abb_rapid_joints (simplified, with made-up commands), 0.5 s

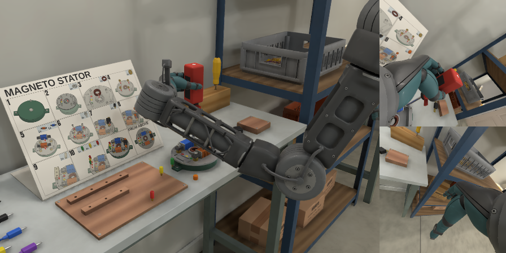R joints 77 31 -103 131 33 -91 103, 384 -29 109, 0 0 -100, 100 1 0, 96, tips 15 -12 123, 21 106 124, 4 106 125, -13 107 122. L joints 3 19 55 96 89 -87 25, 441 508 227, 38 -92 -10, -92 -39 10, 34, tips 2 -22 122, 25 -70 126, 5 -72 126, -13 -75 123. Torso joints 406. Base. Camera -503 779 529, 88 -25 -41, -27 -96 1
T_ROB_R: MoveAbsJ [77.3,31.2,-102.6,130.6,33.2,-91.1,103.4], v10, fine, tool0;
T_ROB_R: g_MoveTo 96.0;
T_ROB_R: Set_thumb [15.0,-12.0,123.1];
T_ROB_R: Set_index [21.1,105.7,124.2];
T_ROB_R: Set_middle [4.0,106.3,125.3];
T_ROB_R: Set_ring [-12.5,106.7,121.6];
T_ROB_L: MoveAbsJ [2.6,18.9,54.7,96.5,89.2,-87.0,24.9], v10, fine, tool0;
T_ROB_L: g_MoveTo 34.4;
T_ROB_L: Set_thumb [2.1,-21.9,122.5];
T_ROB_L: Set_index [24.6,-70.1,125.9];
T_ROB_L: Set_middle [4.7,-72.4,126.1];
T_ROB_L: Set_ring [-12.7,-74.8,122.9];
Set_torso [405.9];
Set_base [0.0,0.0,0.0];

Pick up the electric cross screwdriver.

T_ROB_R: MoveAbsJ [77.3,31.3,-102.6,130.7,33.2,-91.2,103.4], v10, fine, tool0;
T_ROB_L: MoveAbsJ [2.5,18.8,54.7,96.4,89.2,-87.1,24.8], v10, fine, tool0;
T_ROB_L: g_MoveTo 19.5;
T_ROB_L: Set_thumb [14.7,-66.2,103.3];
T_ROB_L: Set_index [21.4,-47.1,117.9];
T_ROB_L: Set_middle [4.4,-57.7,121.3];
T_ROB_L: Set_ring [-12.8,-69.2,121.6];
